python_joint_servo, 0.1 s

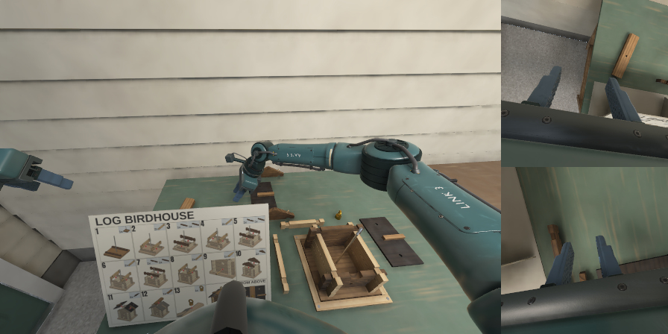R joints 85 16 -104 67 -69 54 -46, 551 6 123, 1 44 -90, 100 -3 0, 32. L joints 105 91 -88 117 -94 80 26, 428 423 328, 47 -1 -88, -2 -100 0, 63. Torso joints 500. Base. Head -5 38. Camera 115 -8 590, 78 -7 -62, -9 -100 0
right.servo_j([1.482, 0.284, -1.819, 1.167, -1.202, 0.942, -0.800])
right.gripper.move(0.032)
left.servo_j([1.839, 1.585, -1.539, 2.042, -1.647, 1.400, 0.449])
left.gripper.move(0.063)
torso.move(0.500)
base.move(0.000, 0.000, 0.000)
head.move(-0.088, 0.664)

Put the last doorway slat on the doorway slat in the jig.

right.servo_j([1.483, 0.292, -1.823, 1.186, -1.207, 0.934, -0.790])
